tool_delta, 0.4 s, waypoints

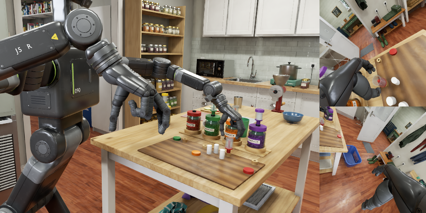R -44 165 544, 0 100 0, 100 0 0, 91, tips 15 -6 124, 24 100 125, 6 100 125, -10 41 66, -21 39 60. L 332 369 1132, -1 100 0, -86 -1 51, 51, tips 15 -14 124, 23 -79 126, 7 -80 125, -10 -40 66, -22 -39 59. Base. Camera 480, 1 21 98, 100 -3 0

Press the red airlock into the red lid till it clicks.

R500500500500500500501t500500500i500500500m500501500r500500500l500500500 L500499533501501500501t500500500i500500500m500499500r500500499l500500500 B500500500
